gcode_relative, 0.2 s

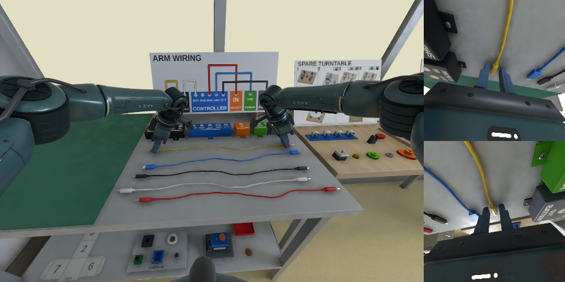R 590 -317 17, -1 -47 -88, 100 -1 0, 22. L 581 186 17, -1 47 -88, -100 -2 0, 22. Base. Camera 117 -4 377, 81 -4 -59, -5 -100 0

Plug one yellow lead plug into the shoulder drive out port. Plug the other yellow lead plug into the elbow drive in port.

T1 G91 G1 X0.6 Y0.3 Z-4.6 A0.2 B-0.1 C-0.2 S21.6
T2 G91 G1 X-0.2 Y0.2 Z-5.3
